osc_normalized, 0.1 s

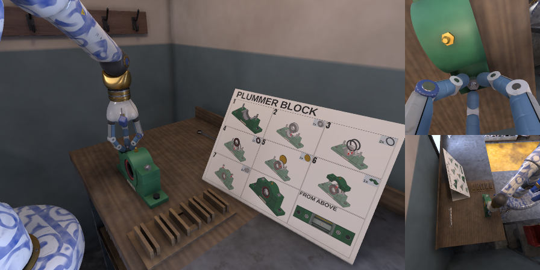R 444 67 953, 0 0 -100, -39 92 0, 18, tips 0 -14 147, 14 8 147, -18 11 148. Base. Camera 51 -475 1292, 75 50 -43, 56 -83 1

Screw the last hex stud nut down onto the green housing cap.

[0.000, 0.000, 0.000, -0.001, -0.002, -0.304, 0.93, 0.000, -0.017, 0.001, 0.014, 0.005, 0.001, 0.012, -0.009, -0.002, 0.000, 0.000, 0.000]
